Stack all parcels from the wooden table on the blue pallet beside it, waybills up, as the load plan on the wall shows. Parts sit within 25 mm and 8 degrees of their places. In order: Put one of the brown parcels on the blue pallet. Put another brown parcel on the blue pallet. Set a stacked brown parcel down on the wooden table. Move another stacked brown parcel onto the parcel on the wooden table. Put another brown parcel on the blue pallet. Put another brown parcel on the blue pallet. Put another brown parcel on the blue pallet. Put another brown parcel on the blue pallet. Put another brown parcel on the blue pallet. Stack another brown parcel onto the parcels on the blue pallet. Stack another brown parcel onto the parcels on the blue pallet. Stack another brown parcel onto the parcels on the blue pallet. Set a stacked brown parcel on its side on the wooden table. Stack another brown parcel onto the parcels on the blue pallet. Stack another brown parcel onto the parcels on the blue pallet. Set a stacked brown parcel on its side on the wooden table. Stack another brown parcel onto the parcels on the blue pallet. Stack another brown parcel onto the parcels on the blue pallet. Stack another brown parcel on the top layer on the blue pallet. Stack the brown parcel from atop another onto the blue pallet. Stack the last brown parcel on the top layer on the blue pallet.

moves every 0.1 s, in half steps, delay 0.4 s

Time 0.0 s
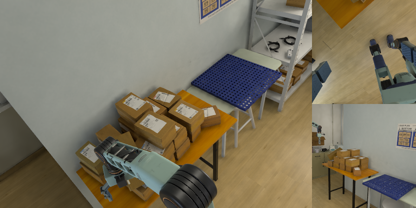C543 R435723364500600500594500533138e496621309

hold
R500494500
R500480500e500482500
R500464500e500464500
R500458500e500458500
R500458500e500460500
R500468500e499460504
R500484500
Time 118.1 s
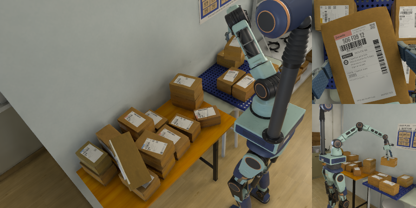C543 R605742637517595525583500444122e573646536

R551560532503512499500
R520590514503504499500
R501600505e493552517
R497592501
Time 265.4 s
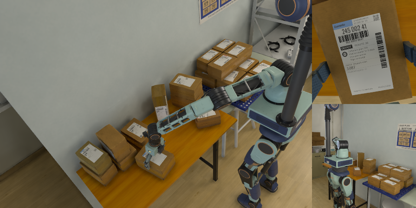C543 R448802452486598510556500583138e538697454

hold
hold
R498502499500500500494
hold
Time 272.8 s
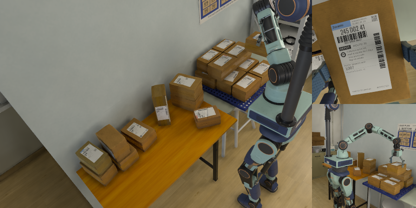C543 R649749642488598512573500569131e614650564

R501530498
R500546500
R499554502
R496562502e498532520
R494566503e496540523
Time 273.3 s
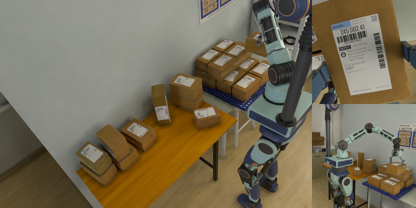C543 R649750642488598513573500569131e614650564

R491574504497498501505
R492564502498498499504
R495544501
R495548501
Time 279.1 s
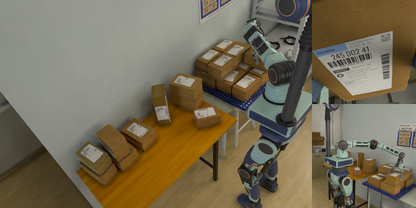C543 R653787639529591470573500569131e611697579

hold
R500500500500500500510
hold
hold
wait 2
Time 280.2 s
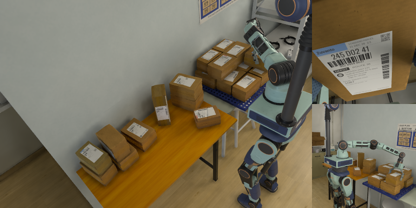C543 R653786639529591470573500569138e611697579

R501462498517500514500
R500462500516500516500
R500460500516500516500
R487454490512500511500
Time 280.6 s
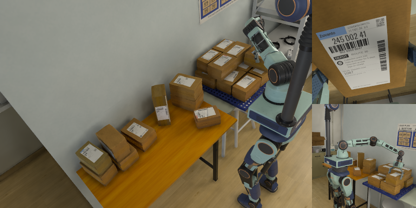C543 R653782639520595477573501569138e608685578

R470450476508500507500
R444458461504500505500e453438461
R424472447502500504500
R414484441502500504500
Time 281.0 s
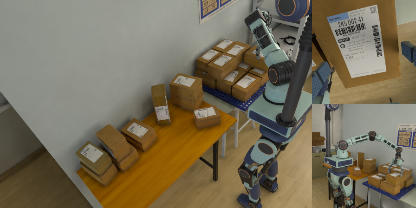C543 R653774639509599490573500569138e609670574

R411488437504502505500
R413488438504502505500e452448442
R411490437502500504500e454454439
R413490438502500504500e462458441
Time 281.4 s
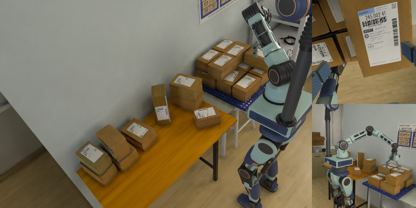C543 R642765631504600496573500569138e600655565

R413490438501500505500e468458440
R415490439503500506500e473460438
R413492438503500506500
R411490437503502506500
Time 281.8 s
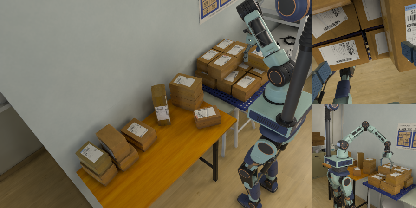C543 R622762617501600500573499568138e590643551

R415490439502502504500
R411490437502500504500
R411490437504500505500e487476435
R413490438503500506500e489478436
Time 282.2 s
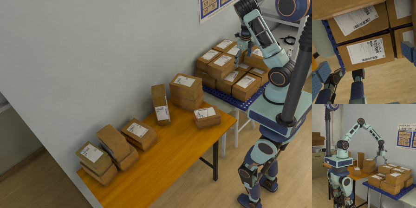C543 R603760603497600503573500568138e583633537

R413490438503500506500e494480439
R415492439504500505500e496482440
R411492437504500505500e497486441
R411490437503500506500e497488445
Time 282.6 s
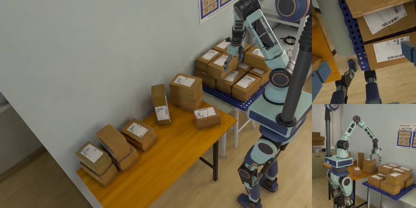C543 R584758590495600507574499567138e580627522

R413490438503500506500
R413490438504500505500
R415490439504500505500
R413490438503500506500
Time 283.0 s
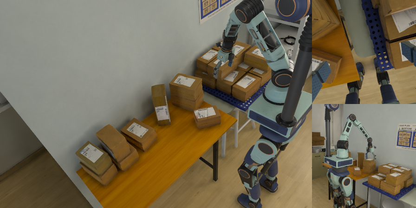C543 R564756576491599511574499567138e578623508

R411490437503500506500e488506445
R413490438504500505500
R413490438504500505500
R411490437504500505500
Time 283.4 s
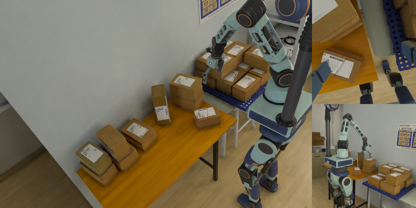C543 R545754562488598515574499567138e577621496

R415490439504500505500
R411490437503500506500e482522443
R411490437503500506500
R415490439506500506500
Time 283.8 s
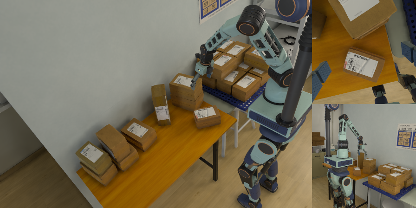C543 R525751548484597518575499566138e574624483

R413490438506498506500
R413490438504498505500
R414490441503500506500e477540452
R413490438503500506500
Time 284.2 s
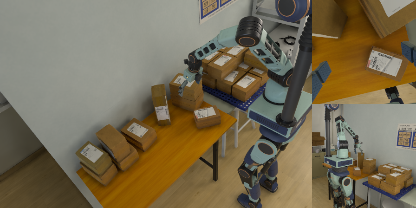C543 R506749535481596522575500566138e569629470

R411490437506500506500
R413490438506500506500
R415490439503500506500
R417490440503500506500
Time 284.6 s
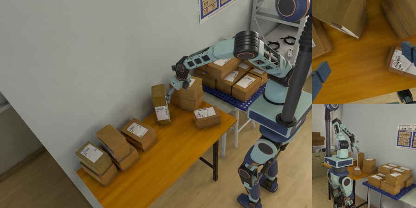C543 R487747522478594525575500566138e564637459

R421492445504500505500
R434494455504498505500e477546484
R455496470
R477496484
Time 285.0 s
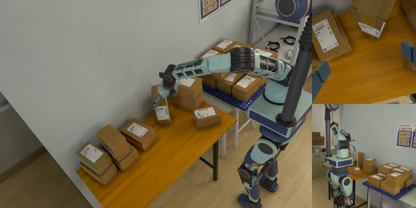C543 R468745508475592529576500565138e558648451

R493498496501500503500
hold
hold
hold
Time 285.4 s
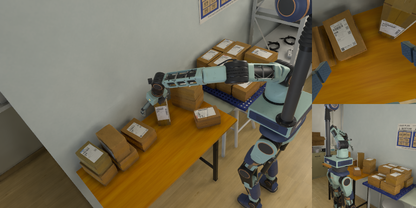C543 R454743498473591532575499566138e553658448

B500502500
B500505500
B500510500
B500515500
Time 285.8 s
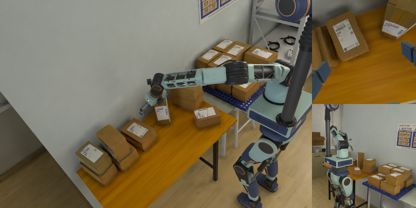C543 R453743497472590532576500566138e553658447

B500519500
B500523500
B500526499
B500529499
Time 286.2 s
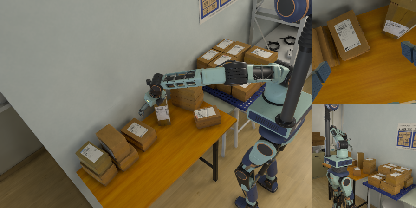C543 R451743496472590532575500566138e551658446

B500532500
B500534500
B500535500
B500536500
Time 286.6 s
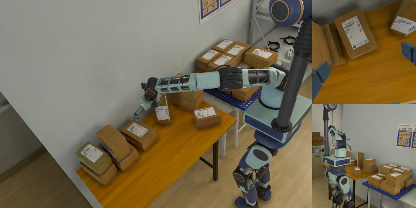C543 R444743489472590532575500566138e544658439

B500537500
B500537499
B500537499
B500535500
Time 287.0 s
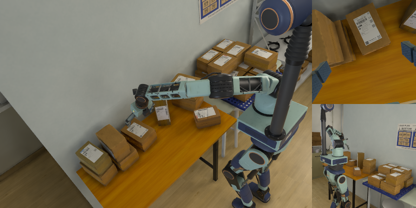C543 R433743479472591532576500566138e533658429

B500533500
B500530500
B500528499
B500525499
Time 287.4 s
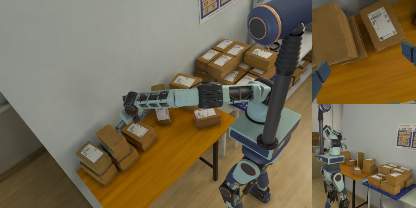C543 R422743468472591532576500565138e522658418

B500521500
B500517500
B500513500
B500509500
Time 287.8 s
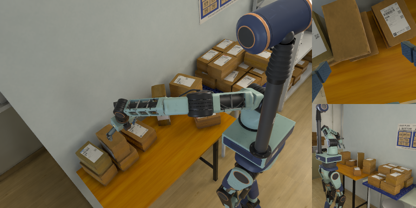C543 R411743458472590532576500565138e510658407

hold
hold
hold
hold
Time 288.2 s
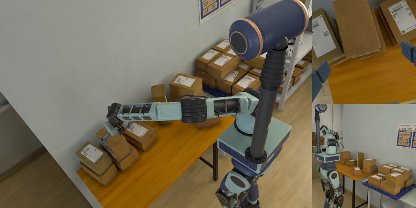C543 R405743453472590532576500565138e505658403

hold
R488506514503500502484
R474514529506500506500
R458524545510498510500
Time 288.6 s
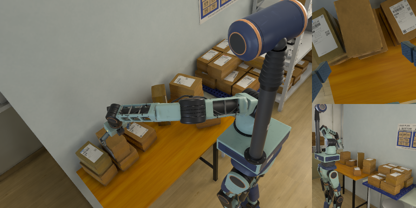C543 R405743453472590532576500565138e505658403

R445530556515498513500
R438532564517498514500
R440536565514498515500
R456542549511498513500
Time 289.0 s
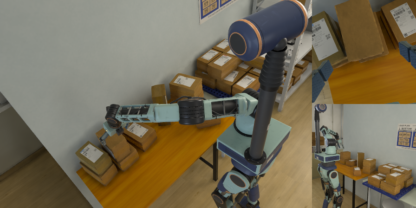C543 R403744456471589534576500565126e503660404

R472544528507498508500
R487544511
R495546504
R500542500502500501500e495530493
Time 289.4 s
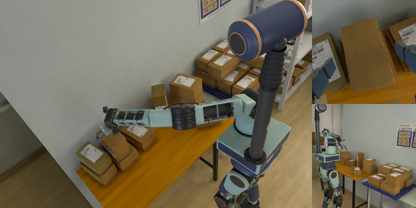C543 R390752469462582543575500566122e496671408

R501540498e495532493
R498534499
R499528502
R500518500
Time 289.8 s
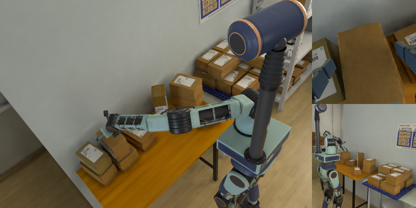C543 R386762473459579545575500567122e492679410

hold
hold
R500500500500500500478
R500500500
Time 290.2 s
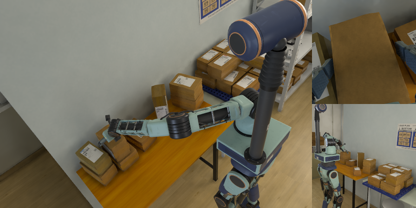C543 R386769473459579546575500567122e491685409

hold
hold
hold
hold
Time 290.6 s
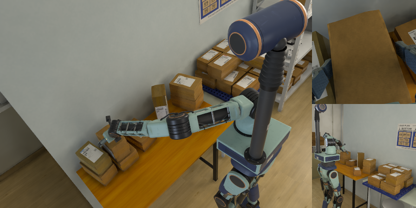C543 R386770473459579546575500567122e491685409

R502500501500500500494
hold
hold
hold
hold
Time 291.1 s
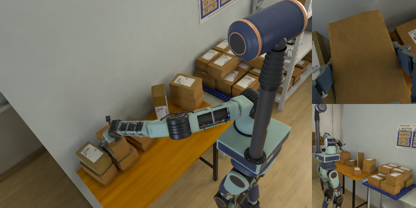C543 R386770473459579546575500567105e491685409

R502482501
R502464501
R504436500499496497500
R519422499498494492500
R536438505497490485500
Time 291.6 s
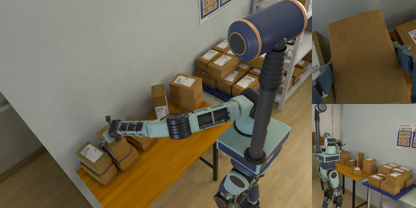C543 R386770473459579546575500567104e491685409

R552468506496484475500
R557488509495482469500
R555494508495482469500
R556496507495482469500
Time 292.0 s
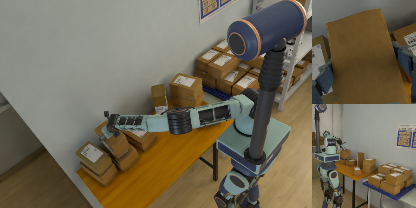C543 R388760473461580545573498568105e493676410

R554500506495480469500
R553500507494480471500e498490520
R553500507495482469500e496496519
R552500506496482470500
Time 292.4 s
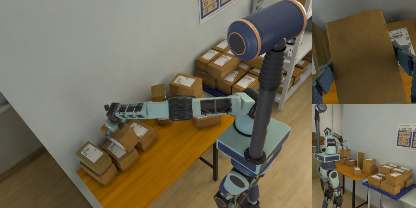C543 R400756475473589537562486578105e495666415

R549500507496482470500
R550500505495482469500
R549500507495482469500
R550500505495482469500
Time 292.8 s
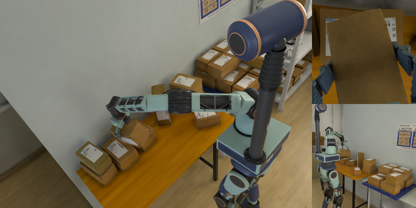C543 R412757476490595530545477586105e495662420

R552500506495480469500
R551500508495480469500
R549500507496482468500
R550500505496482468500
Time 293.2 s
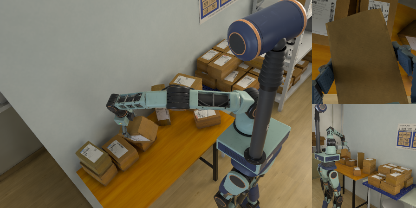C543 R423757478508596526526473593105e494662425

R549500507496482470500
R551498508496482470500
R552498506496482468500
R552500506496482468500
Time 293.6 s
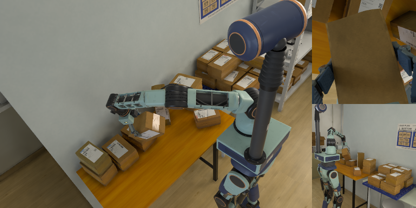C543 R434758479526593525505473596105e492665429

R552500506495482469500
R553500507495482469500e493520492
R553500507496482468500
R556506507496482468500
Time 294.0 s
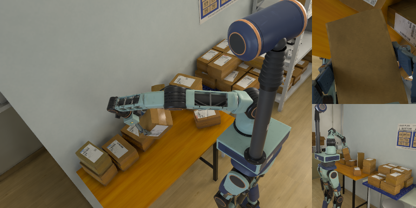C543 R445759481543586527486477596105e490667430

R555514508496482470500
R552532509498484471500
R547548506497486473500
R530548503498492483500
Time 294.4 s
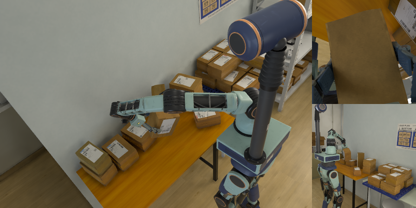C543 R456760483558576530467487594105e489671429

R511538501500496493500
R502520501
R500504500
hold
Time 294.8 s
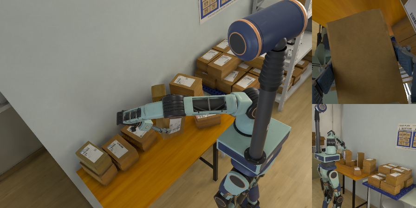C543 R468767485568564536454499589105e488677427

hold
R499508497505500491500
R498524499508500486500
R500540500510500483500
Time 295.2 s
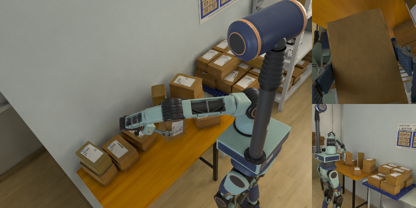C543 R469773485569562537452501588105e487680427

R500548500510500483500
R500558500507500488500
R500568500e499572513
R503570499e502564513
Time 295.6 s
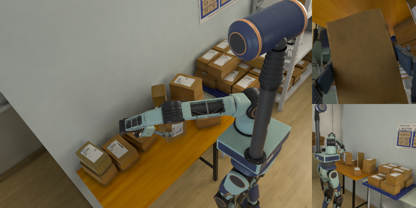C543 R469775485572558539452500588105e486686428

R500564500e504560516
R500552500e505550519
R501542498e505540515
R500526500e505528512
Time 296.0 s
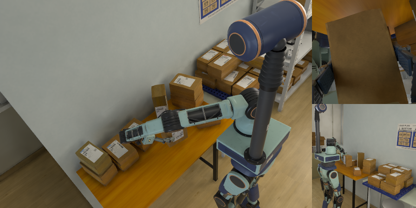C543 R469789485576550541453500588105e484704432

R502520501e507524508
R500508500
hold
hold
